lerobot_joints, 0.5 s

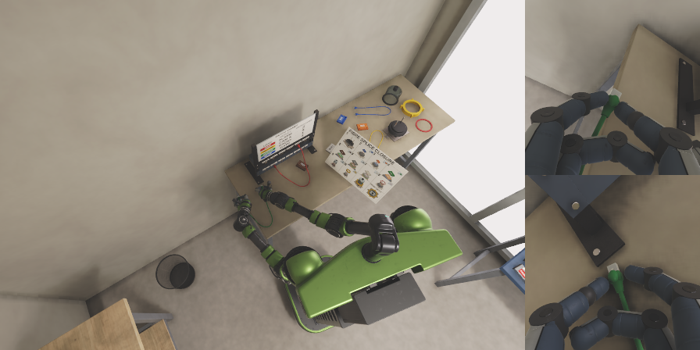R joints -38 30 54 3 -13 135, 693 193 866, 69 2 -72, -30 -90 -32, 0, tips 0 -12 146, 12 21 146, -12 -22 97. L joints 24 5 95 -117 60 -110, 653 349 913, 73 8 -68, 41 -84 34, 0, tips 0 10 146, 12 -13 147, -12 22 97. Torso joints 648. Base. Camera -32 371 2552, 43 -11 -89, -34 -94 -5
{"right_j1.pos": -38.4, "right_j2.pos": 29.6, "right_j3.pos": 53.7, "right_j4.pos": 3.5, "right_j5.pos": -13.4, "right_j6.pos": 135.2, "right_grip.pos": 0, "right_thumb_x.pos": 0.0, "right_thumb_y.pos": -12.4, "right_thumb_z.pos": 145.9, "right_index_x.pos": 11.5, "right_index_y.pos": 20.9, "right_index_z.pos": 146.2, "right_middle_x.pos": -11.5, "right_middle_y.pos": -21.8, "right_middle_z.pos": 97.5, "left_j1.pos": 24.0, "left_j2.pos": 5.1, "left_j3.pos": 94.9, "left_j4.pos": -117.0, "left_j5.pos": 60.2, "left_j6.pos": -109.9, "left_grip.pos": 0, "left_thumb_x.pos": 0.0, "left_thumb_y.pos": 10.5, "left_thumb_z.pos": 146.3, "left_index_x.pos": 11.5, "left_index_y.pos": -12.6, "left_index_z.pos": 146.9, "left_middle_x.pos": -11.5, "left_middle_y.pos": 21.6, "left_middle_z.pos": 97.1, "t1.pos": 648.1, "forward.pos": 0.0, "left.pos": 0.0, "turn_left.pos": 0.0}

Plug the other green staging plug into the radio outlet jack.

{"right_j1.pos": -38.4, "right_j2.pos": 30.6, "right_j3.pos": 51.2, "right_j4.pos": 1.6, "right_j5.pos": -12.0, "right_j6.pos": 137.1, "right_grip.pos": 0, "right_thumb_x.pos": 0.0, "right_thumb_y.pos": -11.8, "right_thumb_z.pos": 146.6, "right_index_x.pos": 11.5, "right_index_y.pos": 25.6, "right_index_z.pos": 149.0, "right_middle_x.pos": -11.5, "right_middle_y.pos": -22.0, "right_middle_z.pos": 96.8, "left_j1.pos": 23.9, "left_j2.pos": 5.2, "left_j3.pos": 94.7, "left_j4.pos": -117.0, "left_j5.pos": 60.2, "left_j6.pos": -109.9, "left_grip.pos": 0, "left_thumb_x.pos": 0.0, "left_thumb_y.pos": 0.9, "left_thumb_z.pos": 142.1, "left_index_x.pos": 11.5, "left_index_y.pos": 3.5, "left_index_z.pos": 140.0, "left_middle_x.pos": -11.5, "left_middle_y.pos": 21.6, "left_middle_z.pos": 97.0, "t1.pos": 648.0, "forward.pos": 0.1, "left.pos": 0.0, "turn_left.pos": 0.0}
